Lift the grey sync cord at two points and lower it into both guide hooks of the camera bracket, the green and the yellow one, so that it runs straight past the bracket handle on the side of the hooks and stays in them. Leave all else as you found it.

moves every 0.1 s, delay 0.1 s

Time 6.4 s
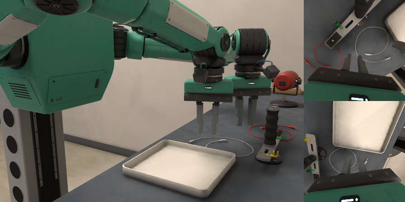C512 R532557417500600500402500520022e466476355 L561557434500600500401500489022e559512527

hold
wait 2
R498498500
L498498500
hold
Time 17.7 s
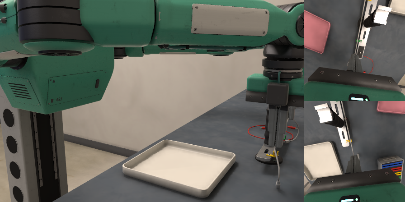C512 R557550378501600501586500448000e466491351 L586550425500600500415500552001e559500514

R496507500 L500507502
R496512499 L500511502e500502498
R496514499 L499513502
R497515499 L499514503
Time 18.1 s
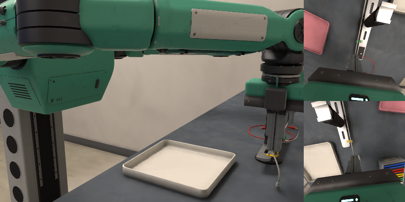C512 R556554378501600501586500448000e466493350 L586554425500600500415500552001e559501514

R498512499 L500513502
R498510499 L500510502
R497507498 L500506502
L500502502
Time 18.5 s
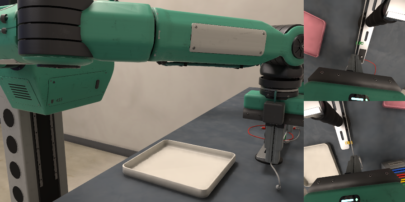C512 R556559379501600501586500448000e466496350 L586559425500600500415500552001e559504514

hold
hold
hold
hold
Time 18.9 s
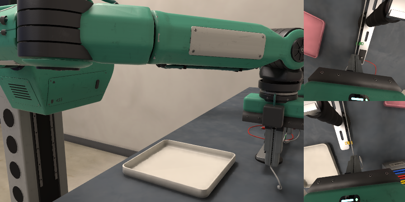C512 R556560379501600501586500448000e466496350 L586559425500600500415500552001e559504514

R498500499499501501511 L500499502500500500510
hold
R498499500499500500500
hold
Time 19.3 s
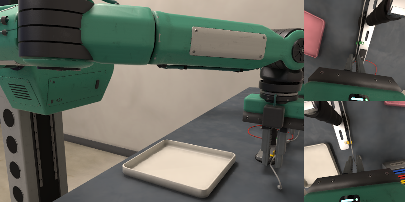C512 R556560378500600500585500448011e466496351 L586559425500600500415500552011e559504515

R499498500
R499492500 L499492500
R499484500500500500513 L499484501500500499513
R498469500502500498500 L498469501
